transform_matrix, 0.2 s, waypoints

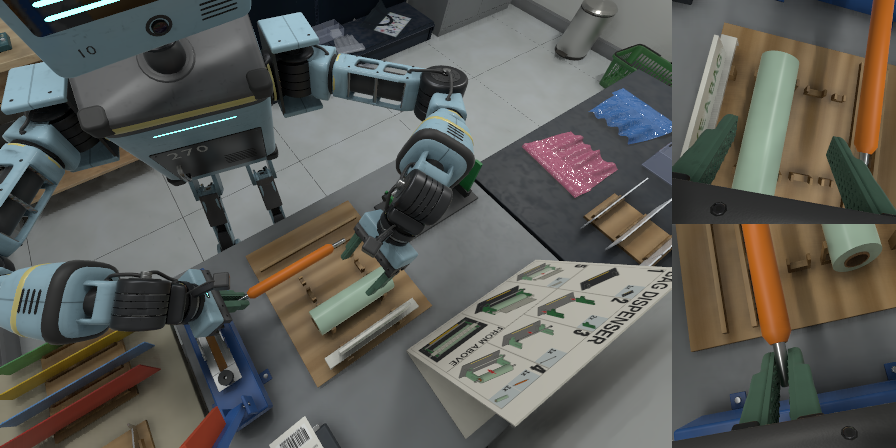R 496 -23 121, -10 49 -87, 98 21 1, 9. L 538 220 164, 9 -49 -87, -98 -21 1, 78. Base. Camera 736 94 758, -46 18 -87, 35 94 0
right matrix: -0.185 0.978 -0.100 0.496 0.847 0.211 0.488 -0.023 0.498 0.005 -0.867 0.121; gripper: 0.009
left matrix: 0.183 -0.979 0.093 0.538 -0.847 -0.205 -0.490 0.220 0.499 0.011 -0.867 0.164; gripper: 0.078
base: 0.000 0.000 0.000

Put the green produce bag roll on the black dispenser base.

right matrix: -0.184 0.977 -0.104 0.490 0.845 0.212 0.492 -0.051 0.502 0.002 -0.865 0.122; gripper: 0.000
left matrix: 0.183 -0.978 0.100 0.555 -0.846 -0.208 -0.491 0.201 0.501 0.005 -0.866 0.160
